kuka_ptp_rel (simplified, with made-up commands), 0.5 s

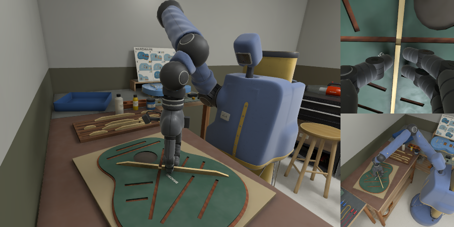R joints 140 0 -124 93 -52 47 -40, 718 158 43, 1 1 -100, -71 -71 -2, 14, tips 0 -18 177, 15 18 178, -15 17 178. Torso joints 346. Base. Camera 1038 541 377, -60 -73 -33, -78 62 3

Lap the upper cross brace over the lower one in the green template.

PTP_REL {A1 1.66, A2 2.50, A3 0.89, A4 0.92, A5 -2.75, A6 1.21, A7 5.68}
